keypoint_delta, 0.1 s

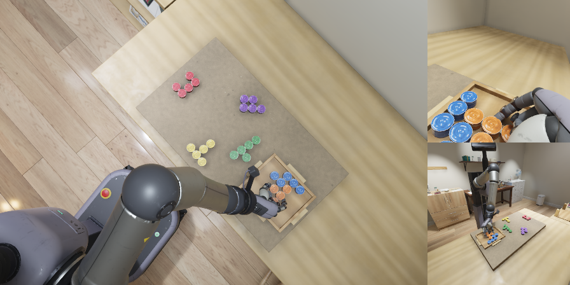R 177 953 -19, 44 80 42, 69 0 -73, 30, tips 12 10 105, 13 67 105, 5 38 53, -9 37 46. Base. Camera 998, 1 99 13, 100 -1 0

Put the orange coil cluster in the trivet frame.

R500500501510501489489501511t502513499i501488499m500500500r500500500 B500500500
